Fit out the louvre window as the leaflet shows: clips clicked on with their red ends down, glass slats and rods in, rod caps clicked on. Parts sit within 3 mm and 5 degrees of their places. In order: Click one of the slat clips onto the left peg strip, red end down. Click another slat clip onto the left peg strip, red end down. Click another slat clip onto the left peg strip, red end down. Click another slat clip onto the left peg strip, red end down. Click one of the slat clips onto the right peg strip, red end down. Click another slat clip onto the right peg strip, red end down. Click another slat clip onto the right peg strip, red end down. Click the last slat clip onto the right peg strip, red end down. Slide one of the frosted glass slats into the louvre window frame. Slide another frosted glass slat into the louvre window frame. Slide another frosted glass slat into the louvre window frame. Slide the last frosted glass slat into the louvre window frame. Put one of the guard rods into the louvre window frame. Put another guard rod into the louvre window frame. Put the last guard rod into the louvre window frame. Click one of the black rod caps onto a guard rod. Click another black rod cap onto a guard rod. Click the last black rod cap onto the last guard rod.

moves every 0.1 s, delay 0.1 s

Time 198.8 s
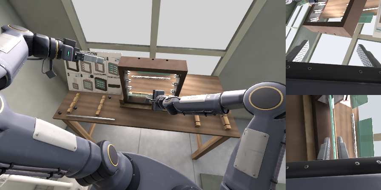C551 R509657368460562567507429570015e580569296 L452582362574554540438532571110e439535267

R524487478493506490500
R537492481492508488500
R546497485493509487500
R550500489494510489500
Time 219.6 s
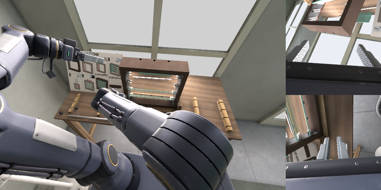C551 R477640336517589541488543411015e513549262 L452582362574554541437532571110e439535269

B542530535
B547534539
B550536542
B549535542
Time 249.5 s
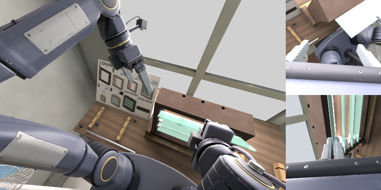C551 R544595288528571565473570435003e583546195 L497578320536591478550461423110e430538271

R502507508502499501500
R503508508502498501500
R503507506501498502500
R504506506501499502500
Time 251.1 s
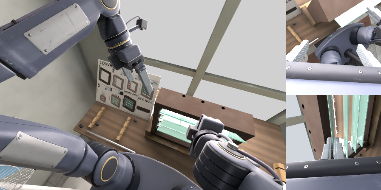C551 R548605297528570565472571436003e581542202 L497578320536591478550461423110e430538271

hold
R500499499
hold
hold
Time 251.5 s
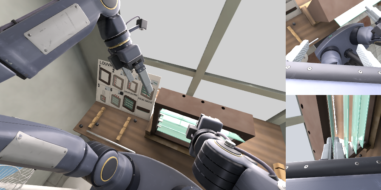C551 R548606298528570565472571436003e581541204 L497578320536591478550461423110e430538271

R501502503
R502506506
R503507507
R503506505
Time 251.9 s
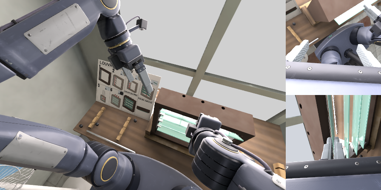C551 R549608300528570565472571436003e581541206 L497578320536591478550461423110e430538271

R502504503
R501502502
hold
R500499500
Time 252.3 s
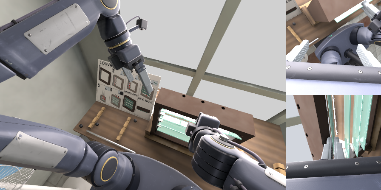C551 R550610302528570565472571436003e580540208 L497578320536591478550461423110e430538271

hold
hold
R500500499500500500510
R500500499500500500506
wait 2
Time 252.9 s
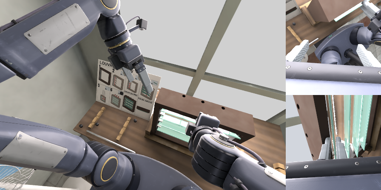C551 R550610302528570565472571435013e580540209 L497578320536591478550461423110e430538271

hold
hold
hold
hold
R498493494
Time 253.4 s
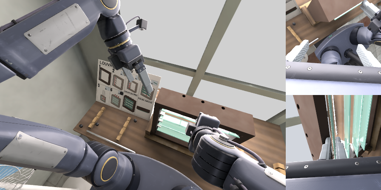C551 R550610302528570565472571436009e580540208 L497578320536591478550461423110e430538271

R495487488
R493482483
R490480481499500500500
R479482482495500502500
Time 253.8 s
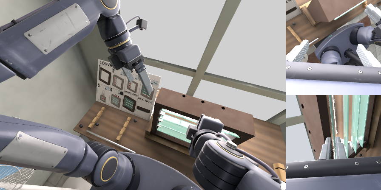C551 R547604296528570565472571436009e581542203 L497578320536591478550461423110e430538271

R466488484491500504500
R457497490489500504500
R452506495487501505500
R454509499488500505500
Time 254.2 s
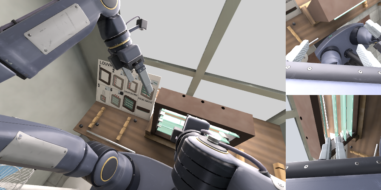C551 R532600291524580555469561427009e581539212 L497578320536591478550461423110e430538271

R458507500489500505500
R465505500491500505500
R472503500494499504500
R485501499497499502500
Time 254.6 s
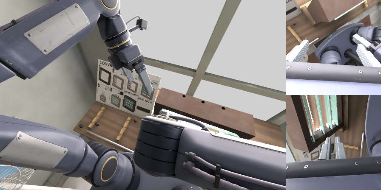C551 R516603291519588543465547419009e576535237 L497578320536591478550461423110e430538271

R496500499
R500500499
hold
B500499500
B498492500
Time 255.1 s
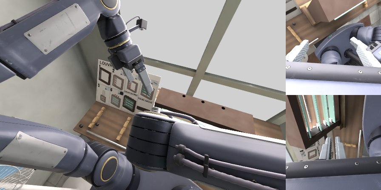C551 R512603291517590541464544418009e574535242 L497578320536591478550461423110e430538271

B494479500
B490464500
B487454500
B485449500
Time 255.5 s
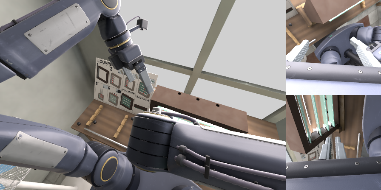C551 R513603290518590541465544418009e576535240 L497578320536590477550461423110e431538270

B484447500
B486452500
B489461500
B493475500
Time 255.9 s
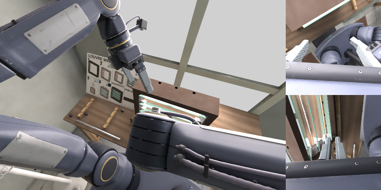C551 R512603291517590541464545418009e576535240 L497578320536591478550461423110e432538270

hold
hold
hold
hold
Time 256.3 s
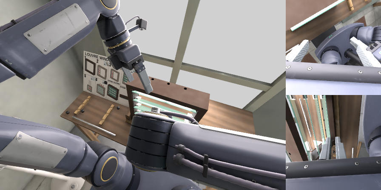C551 R512603291517590541465545418009e574535242 L496578320536591478550461423110e430538271

hold
hold
hold
hold
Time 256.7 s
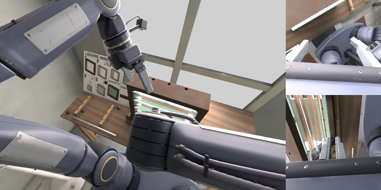C551 R512603291517590541465545418009e574535241 L497578320536591478550461423110e430538271

L499496501498496500500
L497493503496492500500
L497493505495489501500
L497495506493486501500
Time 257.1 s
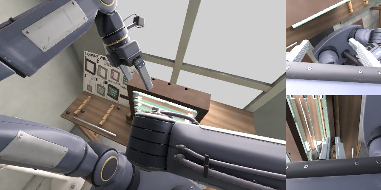C551 R512603291517590541465545418009e574535241 L496576321538590477556458429110e430538271

L497497508492485501500
L498499509491485501500
L498501509491485501500
L498502510491485501500
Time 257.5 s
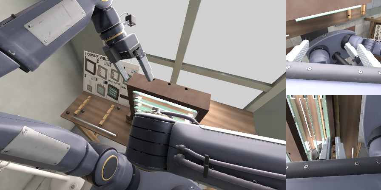C551 R512603291517590541465545418009e574535241 L495576325542587475571451449110e431538273

L499503510491485501500
R501498500 L499504509490485502500
R506491505499500499500 L499504509490485502500
R512484512498501498500 L499504510490485501500
